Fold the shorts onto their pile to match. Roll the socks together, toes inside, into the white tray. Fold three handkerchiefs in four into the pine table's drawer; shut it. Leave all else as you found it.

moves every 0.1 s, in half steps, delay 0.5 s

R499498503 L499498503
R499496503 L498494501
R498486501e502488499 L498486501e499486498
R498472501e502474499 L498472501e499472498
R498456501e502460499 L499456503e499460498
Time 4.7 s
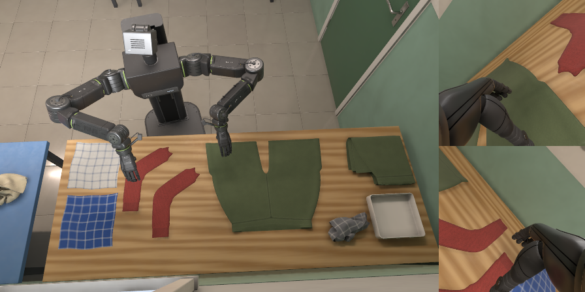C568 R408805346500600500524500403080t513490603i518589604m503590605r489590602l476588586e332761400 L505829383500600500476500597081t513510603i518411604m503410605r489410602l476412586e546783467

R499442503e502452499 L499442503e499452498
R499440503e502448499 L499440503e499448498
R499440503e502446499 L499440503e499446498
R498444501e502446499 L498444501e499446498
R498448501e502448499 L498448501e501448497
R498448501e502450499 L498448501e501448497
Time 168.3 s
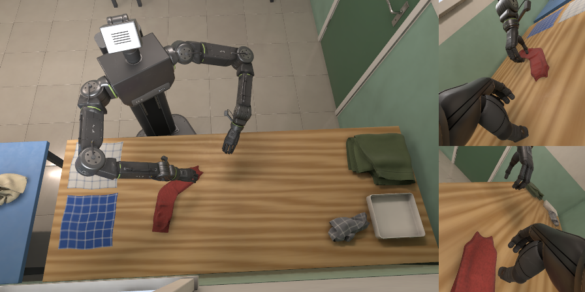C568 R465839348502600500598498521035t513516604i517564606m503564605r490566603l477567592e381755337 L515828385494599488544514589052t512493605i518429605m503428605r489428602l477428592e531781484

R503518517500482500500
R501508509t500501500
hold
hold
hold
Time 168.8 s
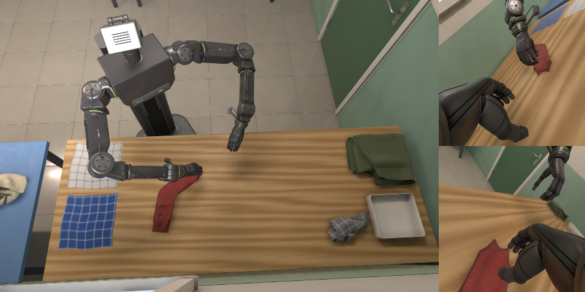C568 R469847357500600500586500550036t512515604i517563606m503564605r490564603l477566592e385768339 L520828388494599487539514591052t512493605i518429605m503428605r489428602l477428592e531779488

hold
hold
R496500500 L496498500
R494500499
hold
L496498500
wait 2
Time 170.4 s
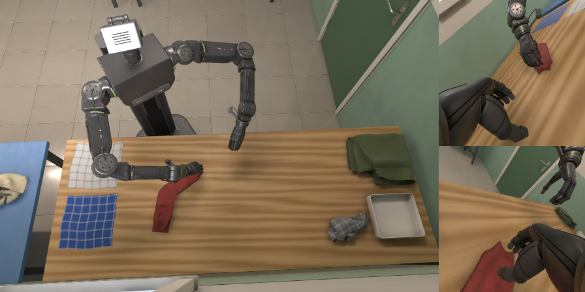C568 R469849358500600500583500555035t513515604i517563606m503564605r490564603l477566592e385770339 L520828388494599487538514591052t512493605i518429605m503428605r489428602l477428592e531779488

R498516501
R498514501
R498510501e507506503
R498506501e504502502
Re504502502
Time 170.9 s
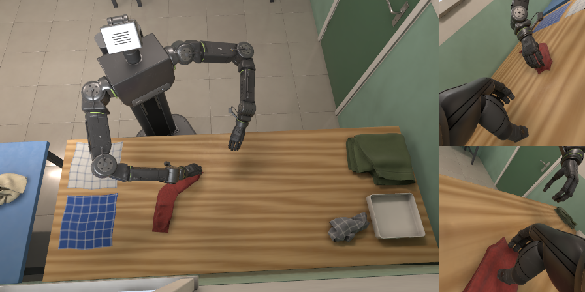C568 R467853357501600501583499555041t512512604i517566605m503567605r490567603l477569592e384773340 L520828388494599487538514591052t512493605i518429605m503428605r489428602l477428592e531779488

Rt500501500
Ri500501500
hold
hold
R496504500t500504500i500498500m500499500r500496500l500496500
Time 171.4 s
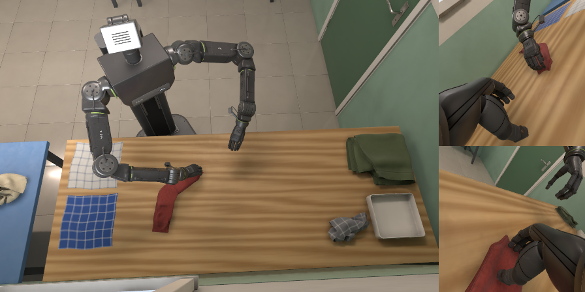C568 R467855357501600500583499555042t512511604i517566605m503567605r490567603l477569592e384775340 L520828388494599487538514591052t512493605i518429605m503428605r489428602l477428592e531778488

Rt501513498i500493499m500497499r500494500l500494500
Rt501521496i500489498m500495499
Rt502522496i500489498m500494499r500496500l500496500
R496504500t501516496i500491498m500494499r500496500l500496500
Rt500504500i500496500m500495500r500494500l500495500
R493502500t500499501r500496500
R493502500t499492503i500503501m500501501r500500499l501500500
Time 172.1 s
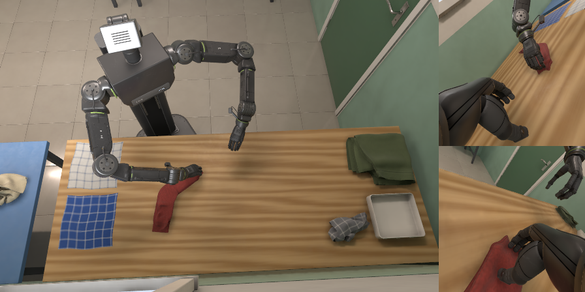C568 R467855357501600500583499555035t513516604i517563605m503565605r490563603l477564592e384775341 L520828388494599487538514591052t512493605i518429605m503428605r489428602l477428592e531778488

R492502498502500499500t499489503i500505501m500501501r500503499l500503500
R492502498t499488503i500505501m500502501
R492504498502500499500i500502501m500499501r500500501l500501500
R492504498t499491502i501501501m500498501r500499500l500499500
R492504498502500499500t500497502i500498501m500496501r500497500l500497500
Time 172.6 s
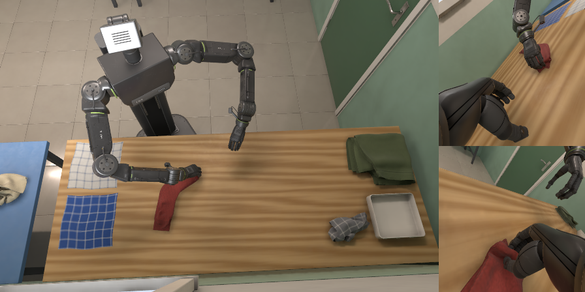C568 R467855357502600500583498555011t514532601i517554604m503558604r490556603l477558592e384775341 L520828388494599487538514591052t512493605i518429605m503428605r489428602l477428592e531778488

R491504496t501509498i500495499m500498499r500495500l500495500
R491506496501500497500t503525491i499486496m500494498l500495500
R491506496t505535481i499480492m501490496r500495500l500495500
R492504498t504531481i500482492m501490496
R492502498502500499500t504526483i500482493m501491497r500497500l500497500
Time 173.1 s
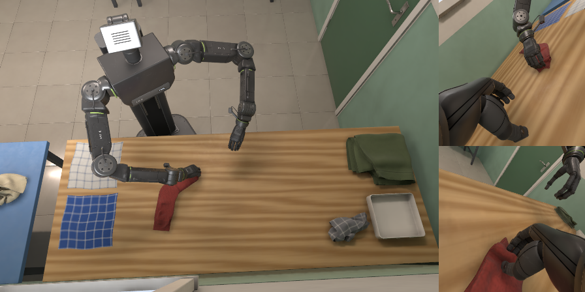C568 R466855356502600501583497555021t513525604i518558605m503558605r490558602l477560592e383776340 L520828388494599487538514591052t512493605i518429605m503428605r489428602l477428592e531778488

Rt504526483i500481492r500498500
R493502500t503527482m500491497r500498500l500498500
R492502498i497480492m500490497r500498500l500498500
Rt502527482r500498500l500498500
Rm500489496r500498500l500498500
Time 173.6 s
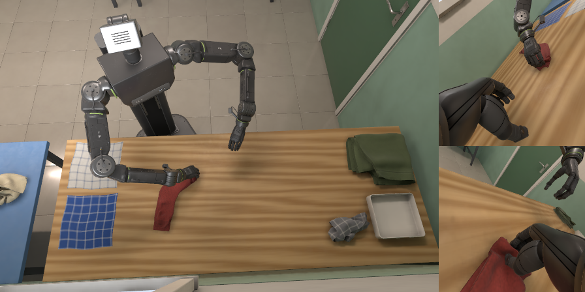C568 R465856355504600502583496555001t515538600i519552604m504552603r490552602l477553592e381777341 L520828388494599487538514591052t512493605i518429605m503428605r489428602l477428592e531778488

R494502499t504526482r500497500l500498500
Rm500488495l500498500
R494502499i491484493
hold
Rm501487495r500498499l500499500
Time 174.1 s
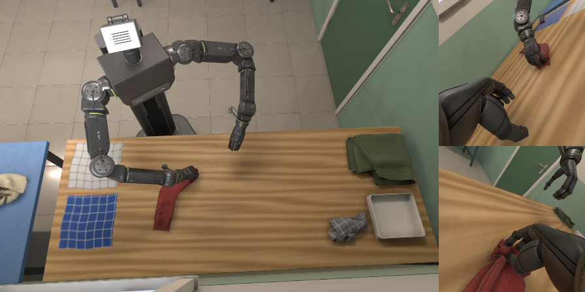C568 R465855355504600503583495555000t514541600i526548604m504553604r490549602l477550592e380777340 L520828388494599487538514591052t512493605i518429605m503428605r489428602l477428592e531778488

Rt505526482
hold
R496502500501500497500i491484493
R494496499503500493500i491483492
R492488498507500489500t505527481r500498500l500499500
R488480496513500483500i493481491m501486495
R488472496515500479500i497478489
R487474494518500475500
R486476492516500473500i499477489m501485493
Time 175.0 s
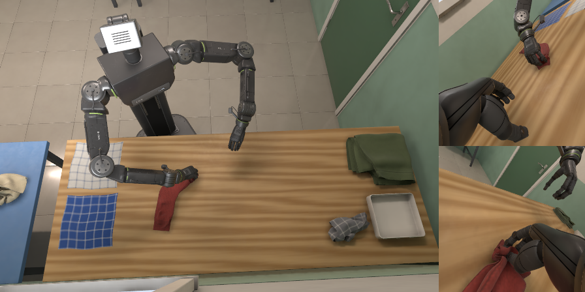C568 R464855355505600503583494555000t513542600i525548604m503552605r490547602l476548592e379777341 L520828388494599487538514591052t512493605i518429605m503428605r489428602l477428592e531778488

R483482492519500470500r500498500l501499500
R482484490521500466500e456548525
R479488489521500466500
R482488490519500467500t509527481
R483490492518500472500
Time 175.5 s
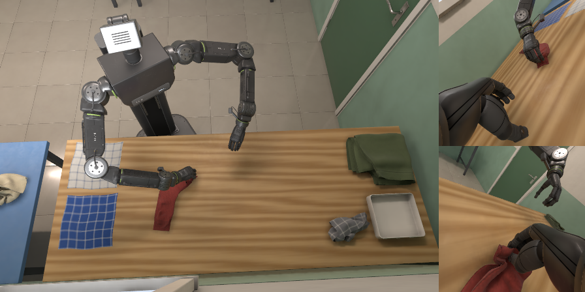C568 R463851354516598511582480554000t510543600i520550605m504553606r489546603l476547592e372782342 L520828388494599487538514591052t512493605i518429605m503428605r489428602l477428592e531778488

R486492492514500477500
R491496496509500485500
hold
Rm500484493
hold
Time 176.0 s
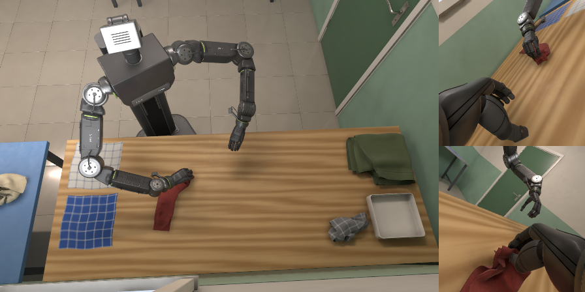C568 R461848353537589525574455549000t509543600i518550605m504553606r489546603l477546592e362791346 L520828388494599487538514591052t512493605i518429605m503428605r489428602l477428592e531779488

hold
hold
hold
R491500496504500495500e497516511
R483500492507500489500e495526519
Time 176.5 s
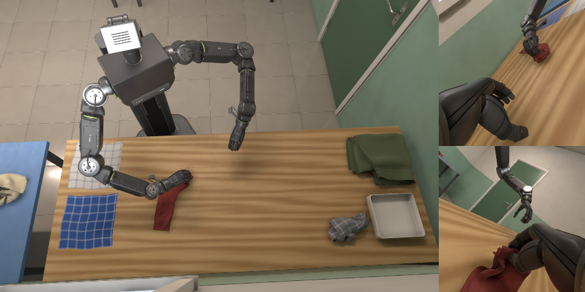C568 R459847352547583531569444546000t509543600i518550605m503553606r489546603l477546592e360795349 L520828388494599487538514591052t512493605i518429605m503428605r489428602l477428592e531779488

R477500486512500481500e493538530
R473500484514500477500e496540531
R472502485514500477500e500538531
R473504486513500480500e502532527
R475510487509500485500e506526522
R477514489505500490500e508522516
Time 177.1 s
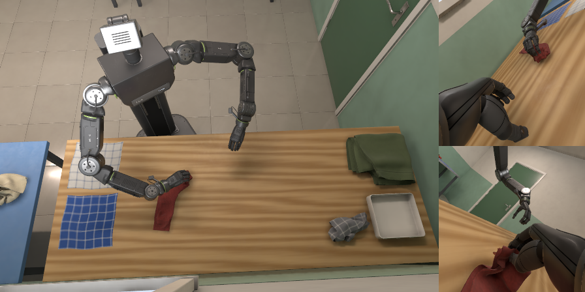C568 R458847351550580533567441545000t508543600i518550605m502553606r489546603l477546592e360797351 L520828388494599487538514591052t512493605i518429605m503428605r489428602l477428592e531778488

R479516489503500493500e508518514
R484514493502500496500e509514511
R491510496
hold
hold
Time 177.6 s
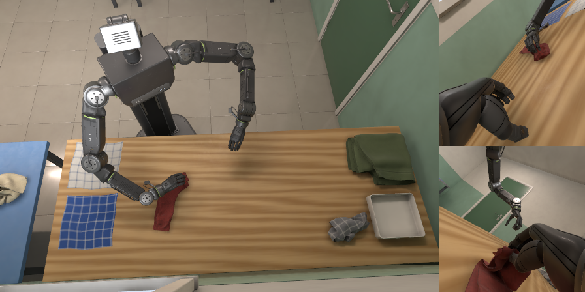C568 R453847348560569540558428539000t508544599i518550605m502553606r489546603l477546592e359805357 L520828388494599487538514591052t512493605i518429605m503428605r489428602l477428592e531778488

hold
hold
Rt510526482
R497498499498500504500t508518489i499482492m502487494r500500499l499501500
R497498499497500507500t505500500i500492497m502493497r500503499l499504500
